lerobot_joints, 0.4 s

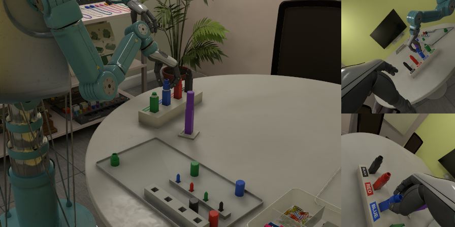R joints 20 9 -24 109 -20 -101 59, 470 -216 129, 1 0 -100, 74 -67 0, 23, tips 15 27 125, 21 65 126, 4 66 125. L joints 68 23 -52 56 100 -69 -64, 592 103 234, 4 -26 -97, -17 95 -26, 96, tips 15 12 123, 21 -106 124, 4 -106 125. Torso joints 352. Base. Camera -444 -1375 747, 56 69 -45, 78 -62 2
{"right_j1.pos": 19.5, "right_j2.pos": 9.4, "right_j3.pos": -24.2, "right_j4.pos": 109.4, "right_j5.pos": -19.7, "right_j6.pos": -101.5, "right_j7.pos": 59.0, "right_grip.pos": 24, "right_thumb_x.pos": 14.7, "right_thumb_y.pos": 27.0, "right_thumb_z.pos": 124.7, "right_index_x.pos": 21.4, "right_index_y.pos": 65.1, "right_index_z.pos": 125.5, "right_middle_x.pos": 3.8, "right_middle_y.pos": 65.6, "right_middle_z.pos": 125.5, "left_j1.pos": 67.8, "left_j2.pos": 23.5, "left_j3.pos": -52.2, "left_j4.pos": 56.3, "left_j5.pos": 100.5, "left_j6.pos": -68.9, "left_j7.pos": -64.3, "left_grip.pos": 100, "left_thumb_x.pos": 15.2, "left_thumb_y.pos": 12.0, "left_thumb_z.pos": 123.1, "left_index_x.pos": 21.2, "left_index_y.pos": -105.7, "left_index_z.pos": 124.2, "left_middle_x.pos": 4.1, "left_middle_y.pos": -106.2, "left_middle_z.pos": 125.3, "t1.pos": 352.0, "forward.pos": 0.0, "left.pos": 0.0, "turn_left.pos": 0.0}

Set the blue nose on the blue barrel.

{"right_j1.pos": 16.5, "right_j2.pos": 23.7, "right_j3.pos": -22.8, "right_j4.pos": 115.5, "right_j5.pos": 6.3, "right_j6.pos": -84.2, "right_j7.pos": 35.6, "right_grip.pos": 37, "right_thumb_x.pos": 14.7, "right_thumb_y.pos": 20.9, "right_thumb_z.pos": 124.6, "right_index_x.pos": 21.5, "right_index_y.pos": 72.3, "right_index_z.pos": 125.6, "right_middle_x.pos": 3.8, "right_middle_y.pos": 71.9, "right_middle_z.pos": 125.5, "left_j1.pos": 67.8, "left_j2.pos": 23.5, "left_j3.pos": -52.2, "left_j4.pos": 56.3, "left_j5.pos": 100.5, "left_j6.pos": -68.9, "left_j7.pos": -64.3, "left_grip.pos": 100, "left_thumb_x.pos": 15.2, "left_thumb_y.pos": 12.0, "left_thumb_z.pos": 123.1, "left_index_x.pos": 21.2, "left_index_y.pos": -105.6, "left_index_z.pos": 124.2, "left_middle_x.pos": 4.1, "left_middle_y.pos": -106.2, "left_middle_z.pos": 125.3, "t1.pos": 351.7, "forward.pos": 0.2, "left.pos": 0.1, "turn_left.pos": 0.0}
